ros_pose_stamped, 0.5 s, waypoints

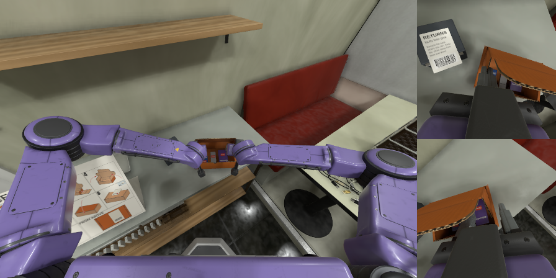R 538 -123 130, 65 1 -76, -5 -100 -6, 55. L 529 62 130, 65 4 -76, 13 -99 6, 2. Base. Camera 128 1 681, 65 0 -76, 0 -100 0
right_pose: {position: {x: 0.5384, y: -0.1229, z: 0.1298}, orientation: {x: -0.937, y: 0.032, z: -0.347, w: 0.019}}
right_gripper: {position: 0.0547}
left_pose: {position: {x: 0.5292, y: 0.0617, z: 0.1299}, orientation: {x: 0.934, y: 0.071, z: 0.349, w: 0.004}}
left_gripper: {position: 0.0018}
base: {forward: 0.0000, left: 0.0000, turn_left: 0.000}

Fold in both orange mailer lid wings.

right_pose: {position: {x: 0.5207, y: -0.1260, z: 0.1506}, orientation: {x: -0.937, y: 0.028, z: -0.348, w: 0.019}}
right_gripper: {position: 0.0556}
left_pose: {position: {x: 0.5293, y: 0.0615, z: 0.1301}, orientation: {x: 0.934, y: 0.072, z: 0.351, w: 0.004}}
left_gripper: {position: 0.0000}
base: {forward: -0.0002, left: 0.0000, turn_left: 0.001}
